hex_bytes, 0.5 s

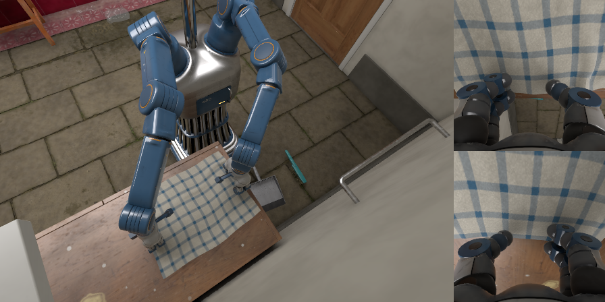R -199 836 66, -8 99 -7, 55 -2 -83, 46, tips 0 -35 116, 15 33 117, -15 33 118. L 84 835 255, -6 100 -6, -55 2 84, 45, tips 0 34 116, 15 -33 117, -15 -33 118. Camera 1675, 6 91 40, 100 -7 0

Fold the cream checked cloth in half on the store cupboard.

81D7DF8BF8008008009A18008008008008008008008008007F18088C48008008009C1800800800800800800800800800
